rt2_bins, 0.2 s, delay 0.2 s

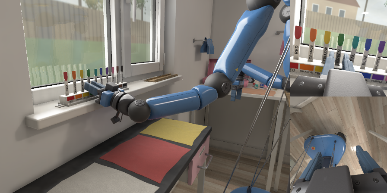R 333 -248 846, 1 5 -100, 6 -100 -5, 87. L 467 733 1029, 91 28 29, 29 -96 -1, 23. Base. Camera -218 1093 1163, 71 -66 -23, -68 -73 0

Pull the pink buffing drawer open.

0 128 128 128 128 128 128 19 112 123 134 126 132 128 192 128 128 128
